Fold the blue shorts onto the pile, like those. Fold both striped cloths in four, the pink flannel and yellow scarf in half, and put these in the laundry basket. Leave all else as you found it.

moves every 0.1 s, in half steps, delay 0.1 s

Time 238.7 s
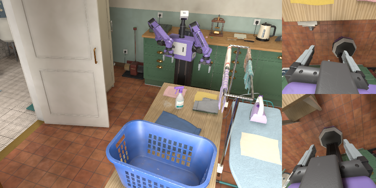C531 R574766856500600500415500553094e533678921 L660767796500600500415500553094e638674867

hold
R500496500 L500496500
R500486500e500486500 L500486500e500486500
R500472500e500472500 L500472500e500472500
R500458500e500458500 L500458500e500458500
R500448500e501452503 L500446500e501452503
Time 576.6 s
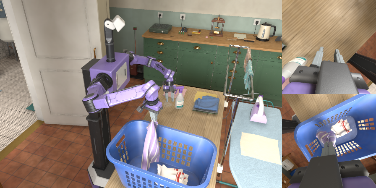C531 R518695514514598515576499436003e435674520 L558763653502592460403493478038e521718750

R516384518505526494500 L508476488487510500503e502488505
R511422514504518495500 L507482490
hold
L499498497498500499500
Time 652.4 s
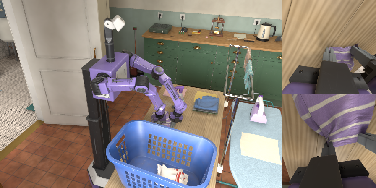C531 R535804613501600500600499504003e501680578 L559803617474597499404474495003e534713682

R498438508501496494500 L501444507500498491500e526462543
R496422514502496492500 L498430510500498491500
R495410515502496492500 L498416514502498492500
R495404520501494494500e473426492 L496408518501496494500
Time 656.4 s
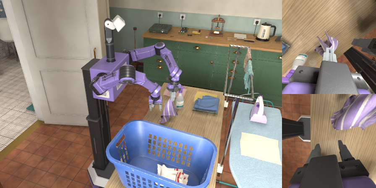C531 R527758616506597525600496491060e479652554 L559744632494599487405490470003e539675718

R506460496527520499503 L501424516493484492500
R508460497529520494500 L500424515493486492500
R511460496531522490500 L500424515493486492500
R513462495530522487500 L500426515493486490500
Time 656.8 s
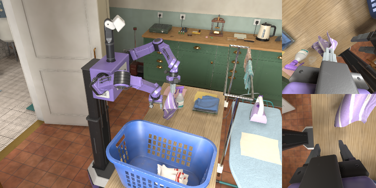C531 R528750615511591540598498478063e472654544 L559730635500598482408493461003e536669725

R514462493530522487503 L500428513493486490500
R514464493529522489500 L501434512493488492500e482478525
R516466494529520489500 L499436511493488492500e483482523
R518470495527520490500 L500440509493488492500e485484519
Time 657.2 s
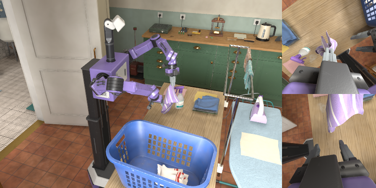C531 R531742613526579556592497462066e461659533 L559715638509597477412496452003e531662732

R518470495525518489503 L500444509494490493500
R516470494525518489500 L500448509494490493500
R516472494523518489500 L501450507494490493500
R517474492522516490500 L501452507494490493500
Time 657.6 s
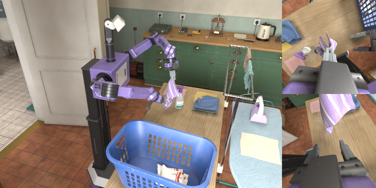C531 R534737612536568563588498452069e456663528 L559706640514596474415498447003e528660734

R516478494521514492500 L500456504496492494500
R511486496513510495500 L500472504497494497500
hold
hold
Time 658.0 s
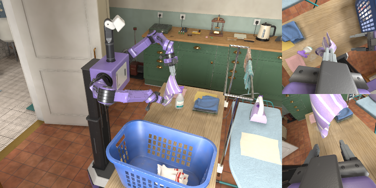C531 R536733611546558567582500443069e452668525 L559698640520594472418500442003e526656736

hold
L500500500
hold
hold
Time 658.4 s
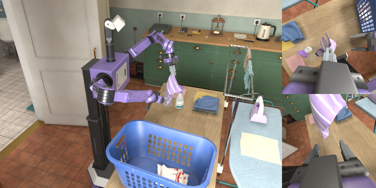C531 R537733611547558567582500443069e452668525 L559698641520594472419500442003e526656736

hold
hold
hold
hold
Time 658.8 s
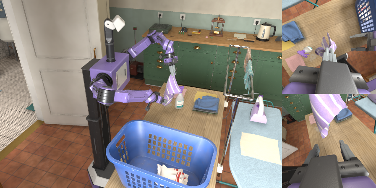C531 R537733611547558567582500443069e452668525 L559698641520594472419500442003e526656736

hold
hold
hold
hold
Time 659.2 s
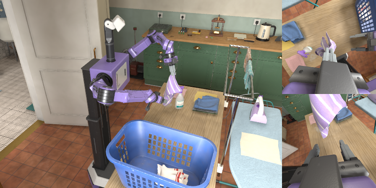C531 R537733611546558567582500443069e452668525 L559698641520594472419500442003e526656736

hold
hold
hold
hold
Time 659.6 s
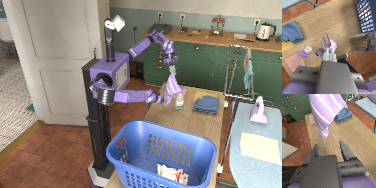C531 R537733611546558567582500443069e452668525 L559698641520594472419500442003e526656736

hold
hold
hold
hold
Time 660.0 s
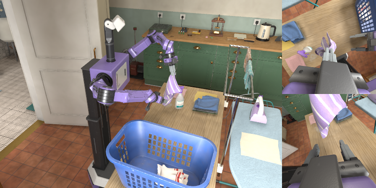C531 R537733611546558567582500443069e452668525 L559698641520594472419500442003e526656736

hold
hold
hold
hold
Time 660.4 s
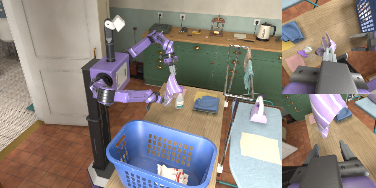C531 R537733611546558567582500443069e452668525 L559698641520594472419500442003e526656736

hold
hold
hold
hold
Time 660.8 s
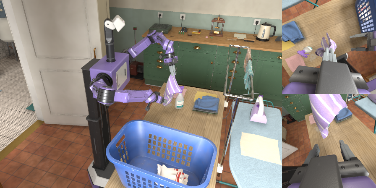C531 R537733611546558567582500443069e452668525 L559698641520594472419500442003e526656736

hold
hold
hold
hold
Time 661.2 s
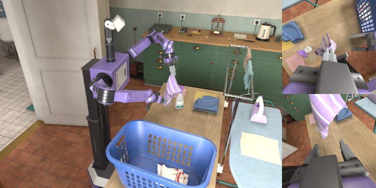C531 R537733611546558567582500443069e452668525 L559698641520594472419500442003e526656736

hold
hold
hold
hold
hold
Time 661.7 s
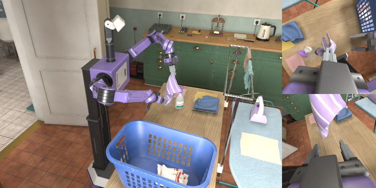C531 R537733611546558567582500443069e452668525 L559698641520594472419500442003e526656736

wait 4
R503496499502498501500 L500498500500508500500
R505492498502494501497 L500498500500516500500
R507490499500492500500 L502500501500522500500
R507490499500492500500 L502500501500524500500e509518504
R509488500501492498500 L499500502500526500500
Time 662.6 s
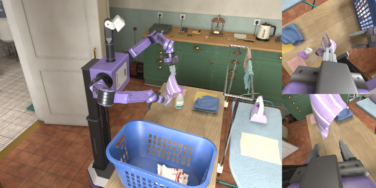C531 R538732611544557569584500446066e452670524 L559698641517594470413500451003e527658737

R507488499500490500495 L499500502500526500500
R507488499500490500500 L499500502500526500500
R508488497500490500500 L500498500500526500500
R508488497500490500500 L500498500500528500500
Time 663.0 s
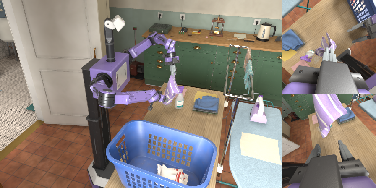C531 R539729611540557572587500451061e453673524 L559698641512594468406500466003e528661737

R508488497500490500495 L500500500500528500500
R509488500500490500500 L502500501500530500500
R509488500500490500497 L501500503500530500500
R510488498500490500500 L499500502500532500500e509516495
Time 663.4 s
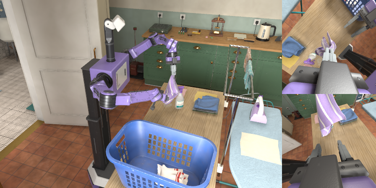C531 R541727610535557574590500457053e455674524 L559697641505594466401500484003e529663737

R510488498500490500497 L499498502500532500500
R510486498500488500500 L500498500500532500500
R510486498500488500497 L500500500500532500500
R510486498500488500500 L500500500500532500500
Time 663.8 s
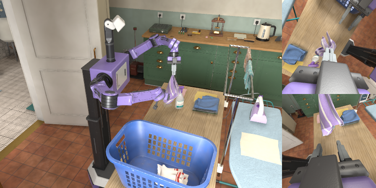C531 R543725610529558576593500464047e457675525 L559697641498594466400500505003e530665736

R510486498500490500500 L499500502500530500500
R509486500501490498500 L499498502500530500500
R507488499500490500495 L499500502500530500500
R508490497500490500500 L500500500500528500500e510512487
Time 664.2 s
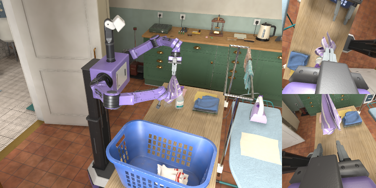C531 R544722610524557578596500470042e460676526 L559697641491594467403500525003e532666734

R508488497500490500500 L502500501500528500500
R510488498500490500500 L502500501500526500500
R508488497500492500496 L500500500500526500500
R507490499500492500500 L499498502500524500500
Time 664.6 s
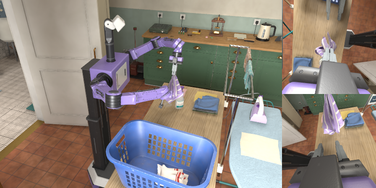C531 R546720609519557580597500477038e462676527 L560697641485594469409500542003e533668732

R505490498500492500500 L499498502500524500500
R507490499500492500500 L499498502500524500500
R507492499500492500500 L500500500500522500500
R504494500 L500500500500514500500
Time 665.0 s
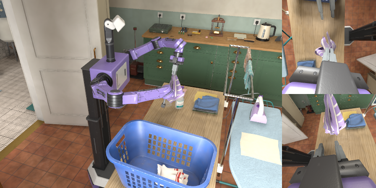C531 R547718609515557581598500482038e465676528 L560697642481594472417500556003e534668729

R502498501500498500497
R500498500500500500497
hold
hold
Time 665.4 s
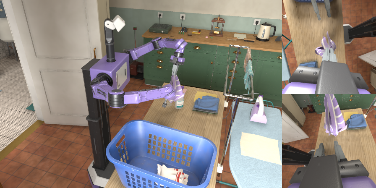C531 R548718609513557581599500484035e465676529 L560697642479594473420500560003e534668729

hold
hold
hold
hold
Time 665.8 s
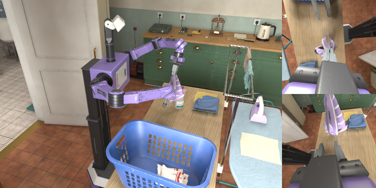C531 R548718609513558581599500484035e465676529 L560697642480594473420500559003e534668729

hold
hold
hold
hold
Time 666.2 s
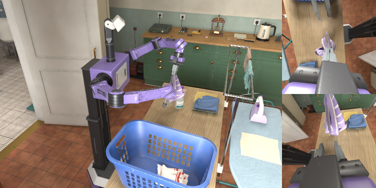C531 R548718609513557581599500483035e465676529 L560697642480594473420500559003e534668729

hold
hold
R504504515500502500500
R508508530501504498500
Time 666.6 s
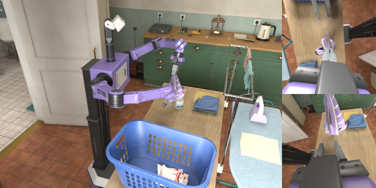C531 R548718609514557581599500483035e465675529 L560697642480594473420500559003e534668729

R515516549503508499500 L500500500
R519518559503510499497e531504519
R520520566502510501500e534502522
R518520566500510500500e537502526
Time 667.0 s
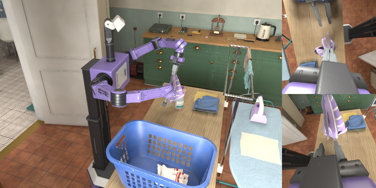C531 R551721618517556581598500479032e471676532 L560697642480594473420500559003e534668729

R516518556501508498500e529500522
R513512543501508498500
R508506526
hold
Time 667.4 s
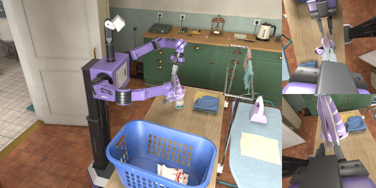C531 R554724628522556580597500474032e476675536 L560697642480594473420500559003e534668729

hold
R498500499500500500488
hold
hold
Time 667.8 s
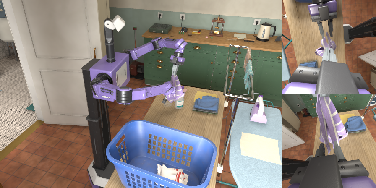C531 R554724629522556580596500473032e476675536 L560697642480594473420500559003e534668729

R500500500
hold
hold
R500500500500500500489
